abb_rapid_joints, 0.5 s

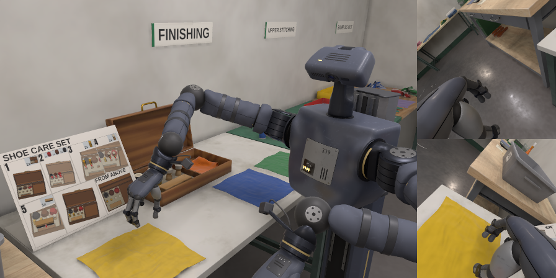R joints 110 43 -116 99 -107 49 -123, 616 -172 114, 0 4 -100, 99 16 1, 50, tips 15 15 125, 24 80 125, 6 79 125, -10 40 66, -22 39 59. L joints 83 61 -81 114 55 -75 66, 559 269 111, 2 -4 -100, -99 -17 -1, 50, tips 15 -14 125, 24 -80 125, 6 -80 125, -10 -40 66, -21 -39 59. Torso joints 599. Base. Camera 980 699 680, -52 -79 -33, -84 54 3
T_ROB_R: MoveAbsJ [110.3,42.6,-116.4,99.2,-107.3,49.3,-122.6], vmax, fine, tool0;
T_ROB_R: g_MoveTo 49.8;
T_ROB_R: Set_thumb [14.9,14.7,124.8];
T_ROB_R: Set_index [24.0,79.6,125.4];
T_ROB_R: Set_middle [6.2,79.4,125.3];
T_ROB_R: Set_ring [-9.8,40.0,66.1];
T_ROB_R: Set_little [-21.6,38.8,59.3];
T_ROB_L: MoveAbsJ [82.9,61.4,-80.5,114.0,55.4,-75.0,65.9], vmax, fine, tool0;
T_ROB_L: g_MoveTo 50.4;
T_ROB_L: Set_thumb [15.0,-14.3,124.7];
T_ROB_L: Set_index [24.1,-79.6,125.2];
T_ROB_L: Set_middle [6.4,-79.7,125.3];
T_ROB_L: Set_ring [-9.8,-40.0,66.1];
T_ROB_L: Set_little [-21.0,-39.3,59.2];
Set_torso [599.0];
Set_base [0.0,0.0,0.0];

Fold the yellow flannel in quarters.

T_ROB_R: MoveAbsJ [106.7,45.3,-115.6,91.9,-99.5,42.6,-140.1], vmax, fine, tool0;
T_ROB_R: g_MoveTo 49.9;
T_ROB_R: Set_thumb [15.0,14.4,124.8];
T_ROB_R: Set_index [24.0,79.6,125.3];
T_ROB_R: Set_middle [6.2,79.5,125.2];
T_ROB_R: Set_ring [-9.8,40.0,65.7];
T_ROB_R: Set_little [-21.1,39.7,58.8];
T_ROB_L: MoveAbsJ [82.3,45.1,-80.4,110.1,50.6,-81.8,75.7], vmax, fine, tool0;
T_ROB_L: Set_thumb [15.1,-13.8,123.8];
T_ROB_L: Set_index [24.0,-79.7,125.2];
T_ROB_L: Set_middle [6.4,-79.8,125.3];
T_ROB_L: Set_ring [-9.8,-40.0,66.3];
T_ROB_L: Set_little [-21.4,-39.4,58.7];
